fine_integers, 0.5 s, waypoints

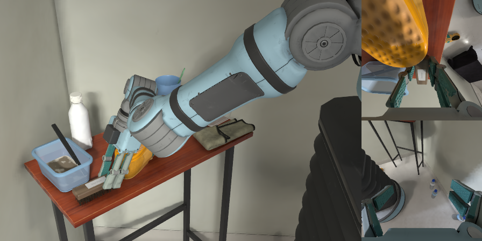R 420 -306 29, 26 73 -63, 93 -37 -4, 120. L 262 584 41, -21 35 -91, -73 -67 -9, 32. Camera -495 345 660, 86 7 -51, 9 -100 0
42011,-30626,2871,-20419,-13509,-9366,11996,26197,58380,4148,-26258,11211,4879,3249

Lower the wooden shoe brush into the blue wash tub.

41970,-30595,2887,-20420,-13504,-9364,11994,25936,58549,6729,-26341,11162,4898,0
